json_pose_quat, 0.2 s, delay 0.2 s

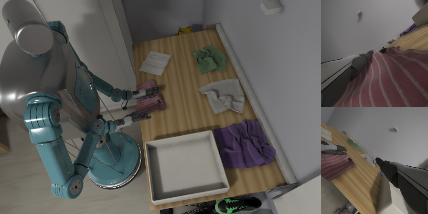R 309 -123 882, 37 10 -93, 92 11 37, 29, tips 55 104 75, 27 144 97, 4 153 102. L 416 112 754, 54 -8 -84, -84 -15 -53, 30, tips 55 -104 75, 27 -143 97, 4 -154 102. Base. Camera 453 -713 1915, 1 55 -84, 98 -18 -11
{"right": {"position": [0.309, -0.123, 0.882], "rotation": [0.108, 0.647, 0.738, 0.160], "gripper": 0.029, "thumb": [0.055, 0.104, 0.075], "index": [0.027, 0.144, 0.097], "middle": [0.004, 0.153, 0.102]}, "left": {"position": [0.416, 0.112, 0.754], "rotation": [0.155, -0.720, 0.632, -0.240], "gripper": 0.030, "thumb": [0.055, -0.104, 0.075], "index": [0.027, -0.143, 0.097], "middle": [0.004, -0.154, 0.102]}, "base": [0.000, 0.000, 0.000]}

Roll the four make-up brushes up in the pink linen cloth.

{"right": {"gripper": 0.030}, "left": {"position": [0.416, 0.112, 0.752], "thumb": [0.056, -0.104, 0.076]}}
